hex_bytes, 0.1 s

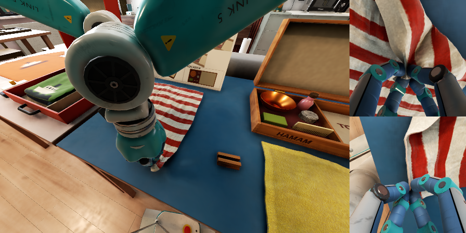R -60 262 120, -1 100 -1, 97 1 23, 1, tips 0 -6 123, 14 0 121, 0 8 128, -5 0 127. L -147 262 303, -1 100 0, -75 -1 -67, 0, tips 0 8 122, 11 0 123, 0 -5 125, -12 0 120. Base. Head 8 45. Camera 321, 0 71 71, 100 0 0

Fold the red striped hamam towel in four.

7FB7FA7FD800800800FFF80085B78479E80076F8007B572D8598006FC7FE7F9800800800800FFF8008008008008008008008008007FD800810800800800800800
